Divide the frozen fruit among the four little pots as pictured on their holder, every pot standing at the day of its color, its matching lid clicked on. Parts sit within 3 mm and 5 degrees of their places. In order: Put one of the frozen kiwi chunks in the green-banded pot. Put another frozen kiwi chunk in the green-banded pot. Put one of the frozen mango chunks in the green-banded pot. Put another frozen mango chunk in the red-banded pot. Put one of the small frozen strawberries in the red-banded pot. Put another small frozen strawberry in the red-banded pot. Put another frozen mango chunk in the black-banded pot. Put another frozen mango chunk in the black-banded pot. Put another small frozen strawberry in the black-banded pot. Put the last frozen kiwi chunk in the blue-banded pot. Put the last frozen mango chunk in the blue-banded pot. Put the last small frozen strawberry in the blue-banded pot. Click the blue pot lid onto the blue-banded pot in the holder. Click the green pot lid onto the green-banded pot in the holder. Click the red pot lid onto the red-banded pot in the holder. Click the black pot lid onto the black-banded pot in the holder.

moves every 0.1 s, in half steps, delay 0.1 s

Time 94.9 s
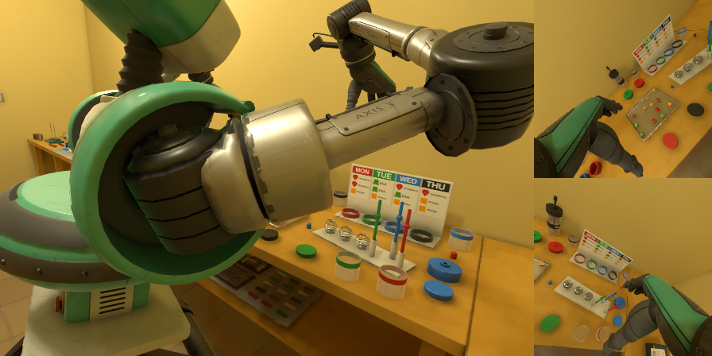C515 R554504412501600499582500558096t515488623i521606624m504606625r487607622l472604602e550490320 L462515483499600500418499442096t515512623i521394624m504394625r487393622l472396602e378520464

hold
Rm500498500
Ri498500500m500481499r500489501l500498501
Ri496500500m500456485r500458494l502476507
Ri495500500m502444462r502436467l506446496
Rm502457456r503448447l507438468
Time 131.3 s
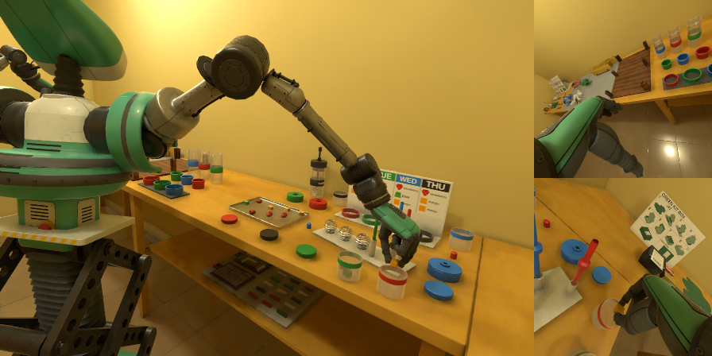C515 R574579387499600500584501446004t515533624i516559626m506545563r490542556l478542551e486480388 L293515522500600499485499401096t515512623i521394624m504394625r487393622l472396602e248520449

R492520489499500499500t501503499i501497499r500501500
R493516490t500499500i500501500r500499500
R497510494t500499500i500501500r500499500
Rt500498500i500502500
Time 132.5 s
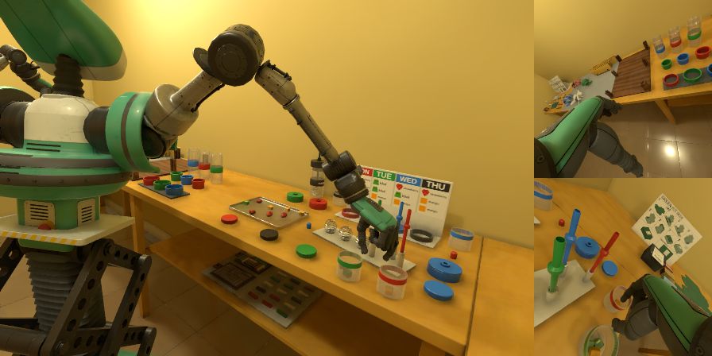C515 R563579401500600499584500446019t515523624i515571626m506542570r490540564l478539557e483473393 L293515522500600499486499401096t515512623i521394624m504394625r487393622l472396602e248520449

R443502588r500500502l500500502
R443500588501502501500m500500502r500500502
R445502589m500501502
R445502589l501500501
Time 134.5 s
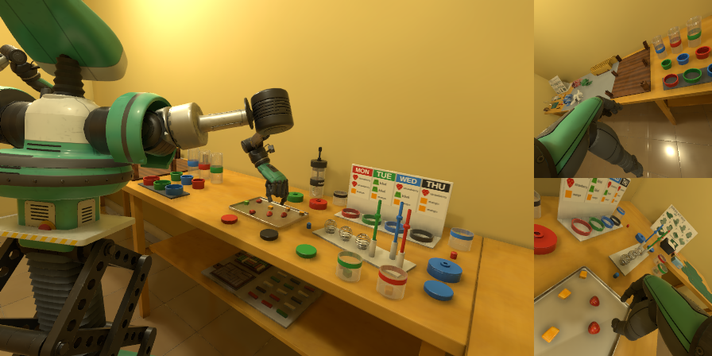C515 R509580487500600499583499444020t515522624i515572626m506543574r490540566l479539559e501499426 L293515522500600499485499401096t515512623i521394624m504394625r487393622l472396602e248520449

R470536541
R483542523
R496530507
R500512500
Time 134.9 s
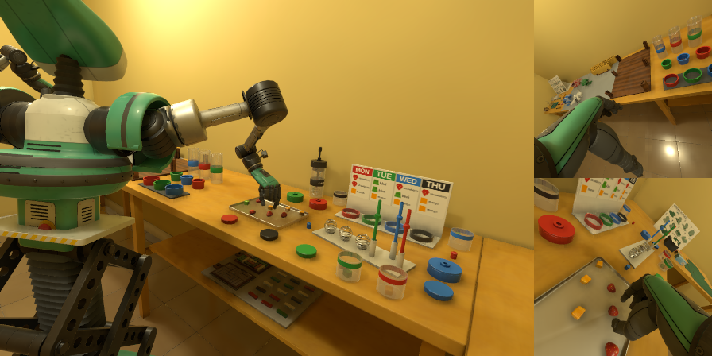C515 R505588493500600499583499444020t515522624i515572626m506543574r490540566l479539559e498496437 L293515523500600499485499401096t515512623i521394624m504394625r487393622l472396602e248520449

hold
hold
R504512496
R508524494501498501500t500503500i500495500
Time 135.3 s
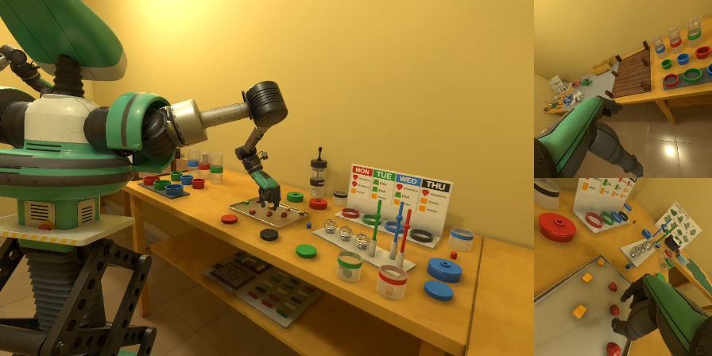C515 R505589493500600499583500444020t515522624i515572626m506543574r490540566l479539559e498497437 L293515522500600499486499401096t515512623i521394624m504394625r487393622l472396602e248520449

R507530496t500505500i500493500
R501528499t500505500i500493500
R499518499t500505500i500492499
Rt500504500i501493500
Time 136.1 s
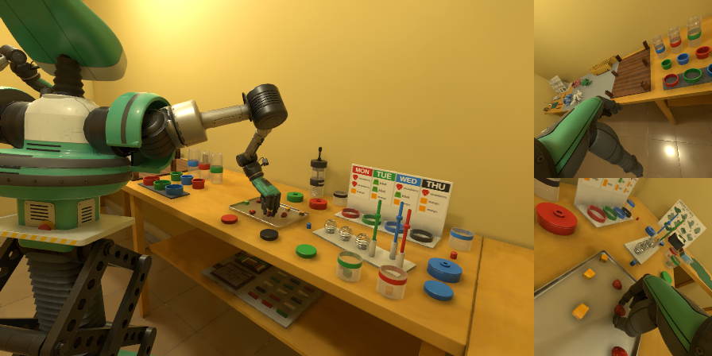C515 R506594492499600500583500444009t515528624i515561626m506543574r490540566l479539559e498498439 L293515522500600499485499401096t515512623i521394624m504394625r487393622l472396602e248520449

Rt501512497i502490497
Rm500500497r500500497
R500494500i501490497m500500497r500500497l501501498
R501472499m500500497l501501498
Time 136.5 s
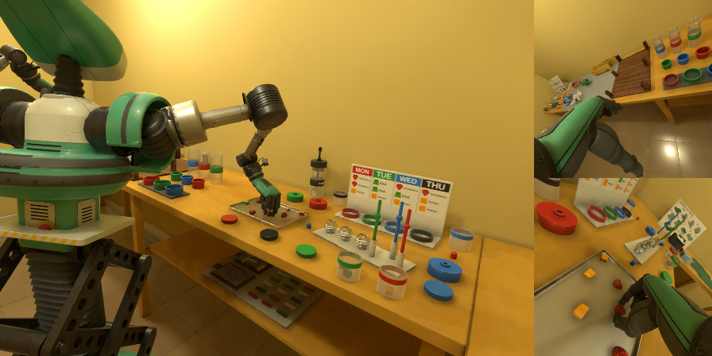C515 R506594492499600500583500444007t515530624i516561625m507544571r490540563l479539556e498498439 L293515522500600499486499401096t515512623i521394624m504394625r487393622l472396602e248520449

R504446496m500500497r500500497l501501498
R510432484m500500497r500500497l500500498e511502449
R520432472e517518429
R525454463500500497500m500500497r500501497l500500498e518542425
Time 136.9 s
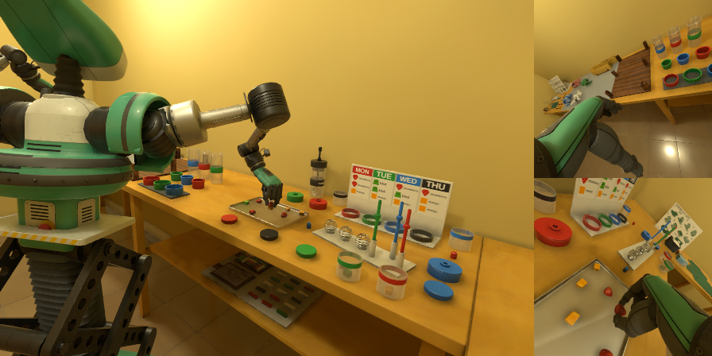C515 R508581489499600500583501445007t515530624i516561625m507544567r490540559l479540553e501499427 L293515522500600499485499401096t515512623i521394624m504394625r487393622l472396602e248520449

R528476460e513542434
R527488462m500500497l500501498e501504453
R528490458e489450466
R542492435497500500500m500501498r500501499e475412463
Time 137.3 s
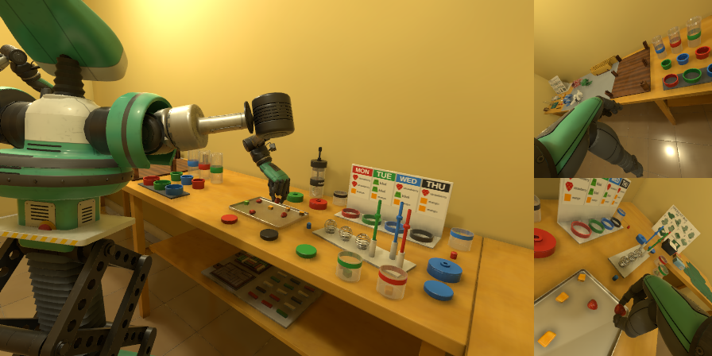C515 R514578481500600501584500445007t515530624i516561625m507544564r490541557l478541551e501499416 L293515522500600499486499401096t515512623i521394624m504394625r487393622l472396602e248520449

R555496414e465408453
R561498405e462426448
R561500405t502511497r499501499
R561500408
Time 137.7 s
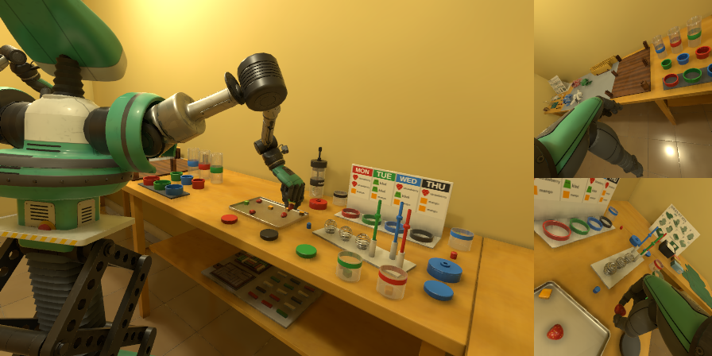C515 R526577462499600500584501445008t515530624i515561625m507545563r490542556l478541551e493482406 L293515522500600499485499401096t515512623i521394624m504394625r487393622l472396602e248521449

R559498410
R559498410500500500500
R559498410
R559498410
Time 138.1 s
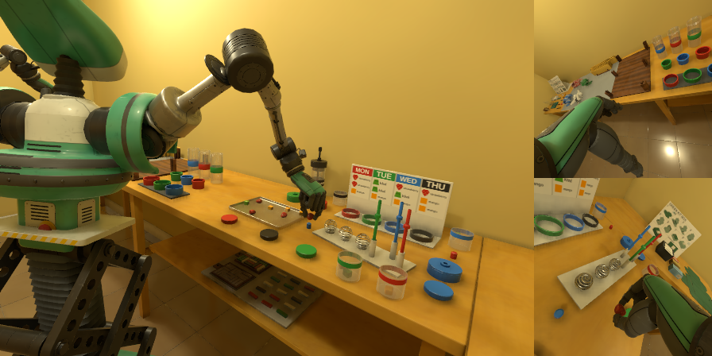C515 R539577442499600501584501445008t516530624i515561625m507545563r490542556l478541551e486474398 L293515522500600499485499401096t515512623i521394624m504394625r487393622l472396602e248520449

R561498411
R561500411
R561498411
R559498410499498499500
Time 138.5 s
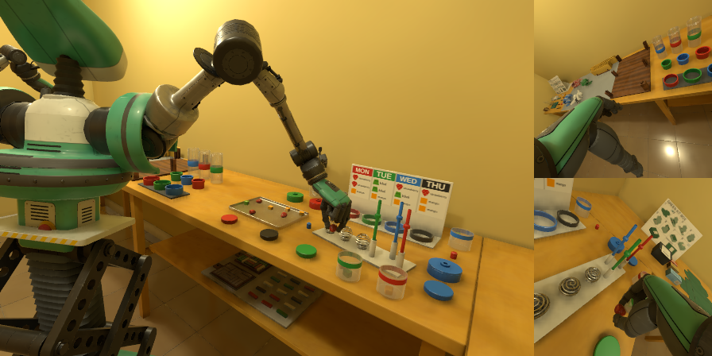C515 R551577425499600500584501445008t516530624i515561625m507545563r490542556l478541551e483473395 L293515522500600499485499401096t515512623i521394624m504394625r487393622l472396602e248521449

R559498410
R558498411
R558500411500500500500
R559500412
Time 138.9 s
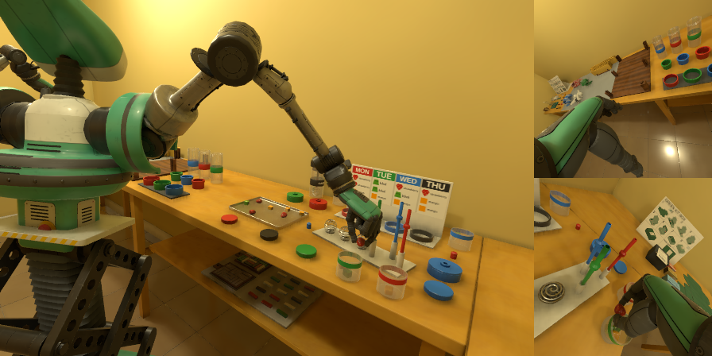C515 R565577403499600500584501446008t516530624i515561625m507545563r490542556l478541551e483475390 L293515522500600499485499401096t515512623i521394624m504394625r487393622l472396602e248521449

R555500417
R542502435
R528504458
R514504480
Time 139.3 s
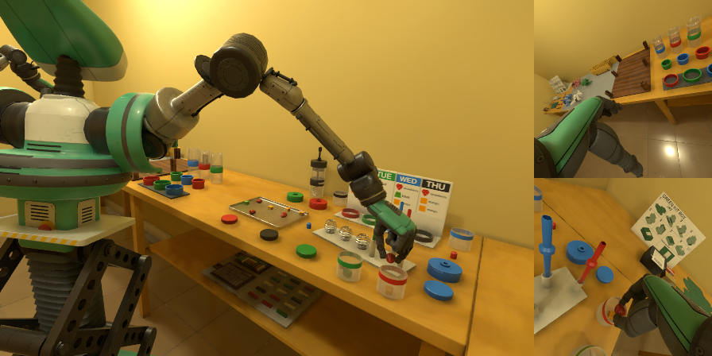C515 R574578389499600500585501447008t516530624i515561625m507545563r490542556l478541551e485480387 L293515522500600499485499401096t515512623i521394624m504394625r487393622l472396602e248521449

hold
hold
hold
hold
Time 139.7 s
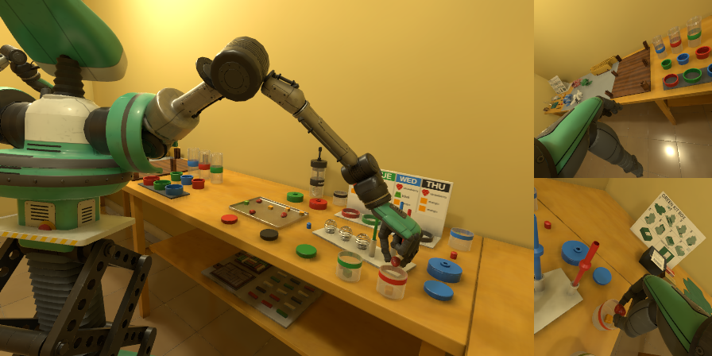C515 R575578388499600500585501447008t516530624i515561625m507545563r490542556l478541551e485481387 L293515522500600499486499401096t515512623i521394624m504394625r487393622l472396602e248521449

R497508503
R494518508t500508498i501492498
R494520511t500503499i500497499
R496518510t500499500i500501500
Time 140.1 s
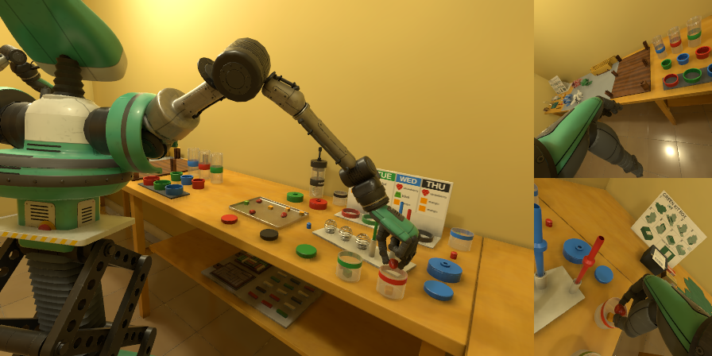C515 R574581390499600500584501446008t515530624i515561625m507545563r490542556l478541551e486481389 L293515522500600499485499401096t515512623i521394624m504394625r487393622l472396602e248521449

R497510506i500501500
Rt501498500i500502500
Rt500498500
R499498501t500498500i500501500
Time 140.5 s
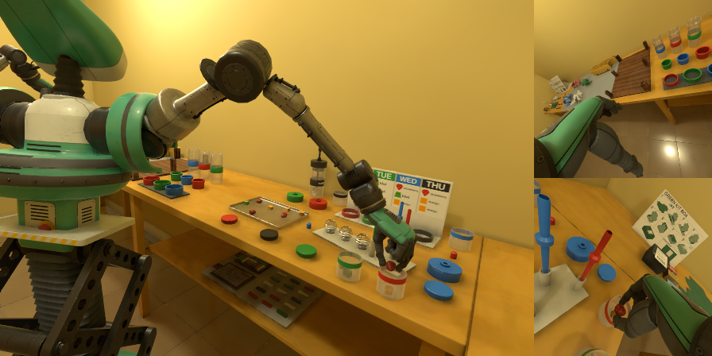C515 R574583390499600500584501446011t516528624i515563626m507545563r490542556l478541551e487481389 L293515522500600499485499401096t515512623i521394624m504394625r487393622l472396602e248520449

R494486511t500493500i500507500m500499503r500499502l500499501
R486472528499502499500m500499504r500499504l500499503
R470478555t500496501i500506500m500498508r501497505l501497504
R456492581500504500500m500499507r500499506l501499506
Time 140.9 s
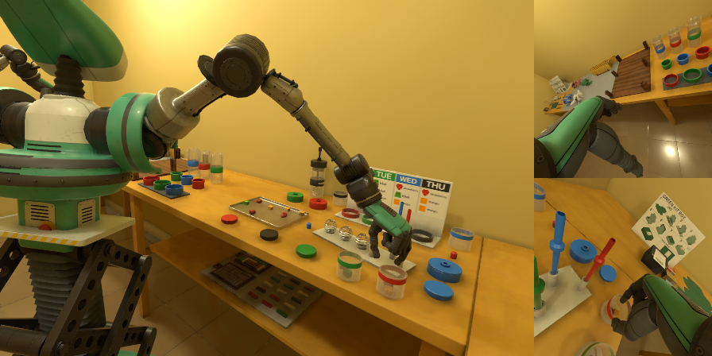C515 R570579397500600499584500446020t516522624i515570626m507543567r490541559l478540554e485477391 L293515522500600499486499401096t515512623i521394624m504394625r487393622l472396602e249520449

R450500592500506500500m499500506l500500504
R450502592m499501504r500501503l500500503e501488518
R450502592501504501500r500500502l500500502e504496513
R450500592501506501500r500500502
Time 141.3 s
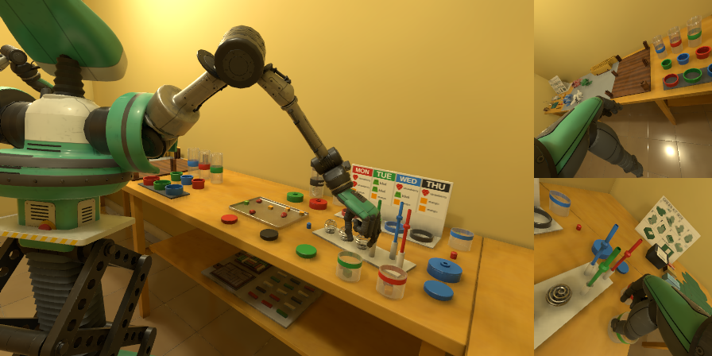C515 R560579417500600500582500442020t516522625i515571626m506543573r490540564l478539558e485474395 L293515522500600499486499401096t515512623i521394624m504394625r487393622l472396602e248520449

R450502592501506501500r500500502
R450502592500504500500l501500501
R450502592500504500500
R450500592500506503500
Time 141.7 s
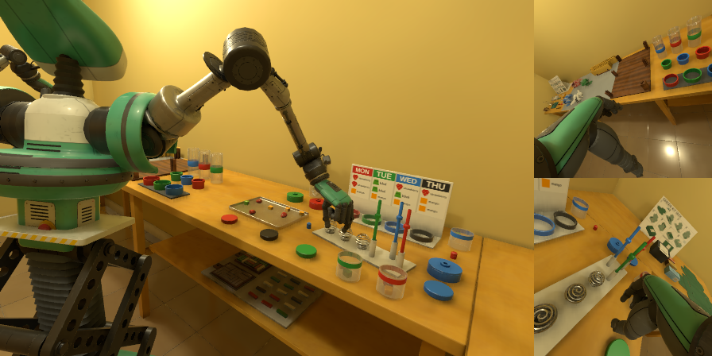C515 R549579437501600499580499439021t516522625i515571626m506543574r490540566l479539559e488475401 L293515522500600499486499401096t515512623i521394624m504394625r487393622l472396602e248520449

R450500592501506501500
R450502592501504501500e528536525
R450502592500504500500
R450500592500504500500
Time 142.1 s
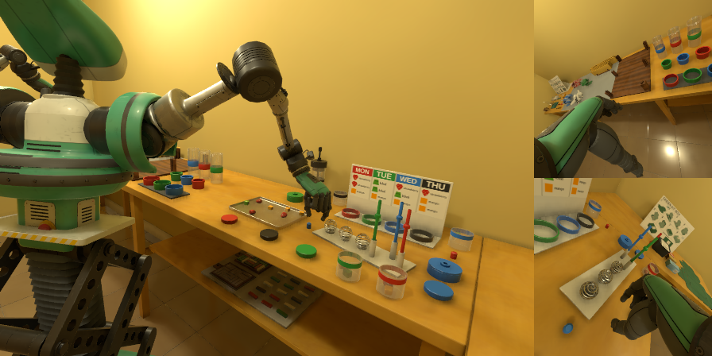C515 R539579454500600499577500436021t516522625i515571626m506543574r490540566l479539560e492480405 L293515522500600499485499401096t515512623i521394624m504394625r487393622l472396602e248520449

R449502593501504501500
R452502590501504501500
R463500571500504500500
R473500549e520570520
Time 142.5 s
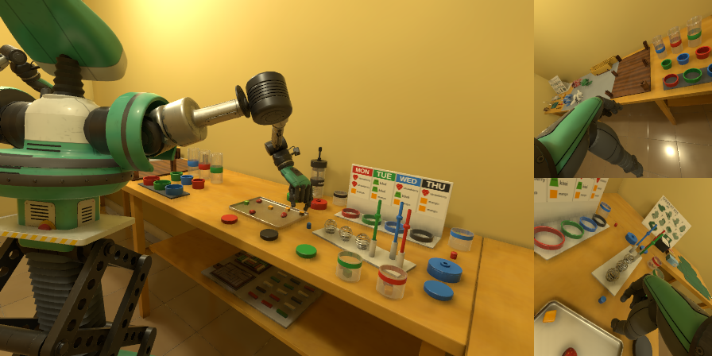C515 R528579475500600499575499433021t516522625i515571626m506543574r490540566l479539560e500497415 L293515522500600499486499401096t515512623i521394624m504394625r487393622l472396602e248520449

R477500542e518592507
R484500535503502500500e516636501
R484504533503504500500e503640508
R480510534501504501500e497584525
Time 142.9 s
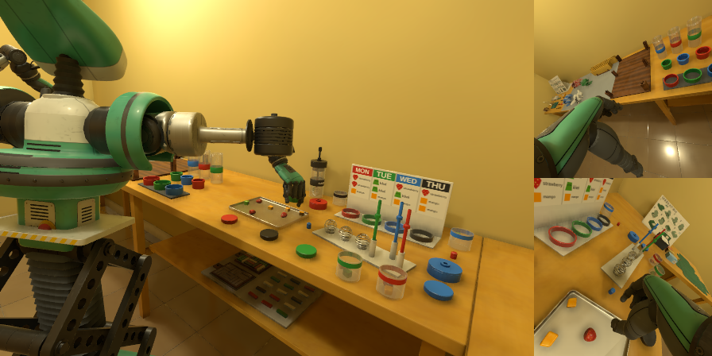C515 R524579483499600500573500432021t516522625i515571626m506543574r490540566l479539560e503522416 L293515522500600499485499401096t515512623i521394624m504394625r487393622l472396602e248520449

R482512533500502500500e497530534
R484510530e499508530
R484512527501502499500e499502530
R489522523e497508525
